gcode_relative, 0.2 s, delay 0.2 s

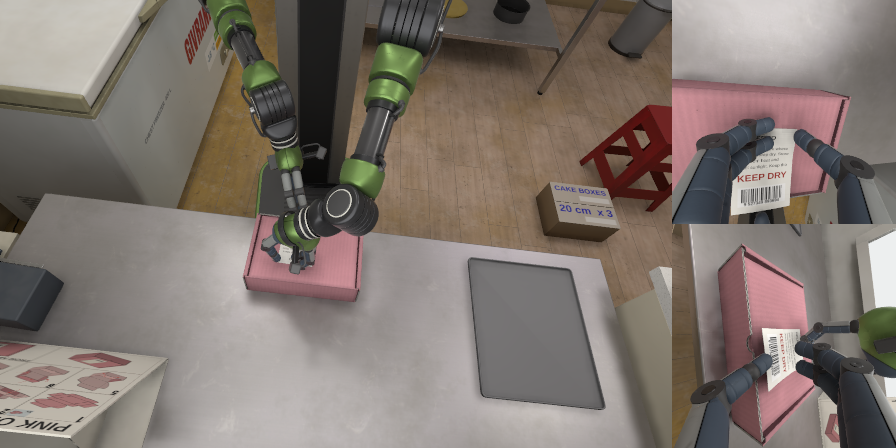R 484 -43 897, 80 24 -55, 58 -9 81, 24, tips 0 -21 145, 12 20 147, -12 20 146. L 592 -72 874, 0 -21 -98, -11 -97 21, 20, tips 0 19 145, 12 -18 146, -12 -18 146. Base. Camera 955 -34 1624, -51 8 -85, 2 100 8

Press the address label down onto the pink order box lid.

T1 G91 G1 X0.2 Y0.9 Z-0.1 A-3.7 B0.4 C-4.5 S24.2
T2 G91 G1 X0.0 Y0.0 Z0.0 A0.0 B0.0 C0.0 S33.0
